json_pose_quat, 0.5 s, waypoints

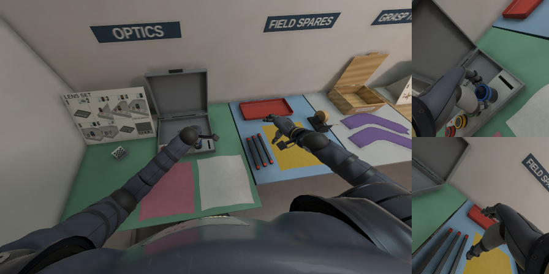R 458 -380 962, 34 3 -94, 93 10 34, 96, tips 15 -12 123, 21 106 124, 4 106 125, -13 107 122, -28 104 102. L 505 -27 885, -1 1 -100, -98 22 1, 37, tips 15 -19 124, 24 -71 125, 7 -71 125, -10 -43 56, -22 -41 51. Base. Head -9 57. Camera 120 -11 1509, 54 -9 -84, -16 -99 0
{"right": {"position": [0.458, -0.380, 0.962], "rotation": [0.117, 0.659, 0.732, 0.129], "gripper": 0.096, "thumb": [0.015, -0.012, 0.123], "index": [0.021, 0.106, 0.124], "middle": [0.004, 0.106, 0.125], "ring": [-0.013, 0.107, 0.122], "little": [-0.028, 0.104, 0.102]}, "left": {"position": [0.505, -0.027, 0.885], "rotation": [0.000, -0.626, 0.780, 0.007], "gripper": 0.037, "thumb": [0.015, -0.019, 0.124], "index": [0.024, -0.071, 0.125], "middle": [0.007, -0.071, 0.125], "ring": [-0.010, -0.043, 0.056], "little": [-0.022, -0.041, 0.051]}, "base": [0.000, 0.000, 0.000], "head": [-0.157, 0.993]}

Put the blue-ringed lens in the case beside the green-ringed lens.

{"right": {"position": [0.458, -0.380, 0.963], "rotation": [0.120, 0.658, 0.732, 0.130]}, "left": {"position": [0.505, -0.026, 0.862], "rotation": [0.000, -0.626, 0.780, 0.009], "gripper": 0.023, "thumb": [0.018, -0.055, 0.112], "index": [0.022, -0.054, 0.120], "middle": [0.006, -0.053, 0.119]}}
